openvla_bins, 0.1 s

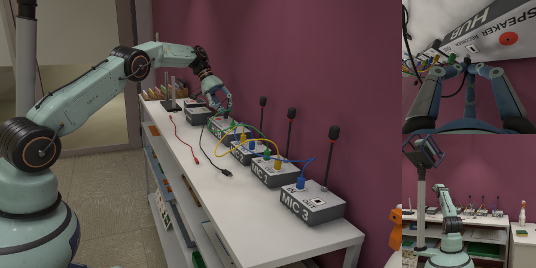R 94 -95 1144, 46 88 -13, 72 -28 64, 6, tips 0 -12 146, 5 3 143, -11 11 146. Base. Camera 424, 0 -94 -35

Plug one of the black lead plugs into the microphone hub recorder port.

128 128 128 128 127 127 0 128 128 128 130 129 129 127 128 129 128 128 128
